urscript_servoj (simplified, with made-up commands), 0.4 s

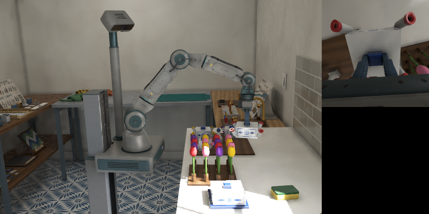R joints -17 34 -12 81 8 66 10, 630 92 1120, 0 1 -100, -10 -99 -1, 30. Torso joints 609. Base. Camera 520 -1629 1608, -19 96 -23, 98 18 -4
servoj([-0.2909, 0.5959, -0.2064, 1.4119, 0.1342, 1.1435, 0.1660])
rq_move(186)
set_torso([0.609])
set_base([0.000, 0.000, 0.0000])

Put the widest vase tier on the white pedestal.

servoj([-0.1622, 0.5898, -0.2783, 1.3265, 0.1707, 1.2468, 0.2377])
rq_move(255)
set_base([0.000, 0.000, 0.0002])
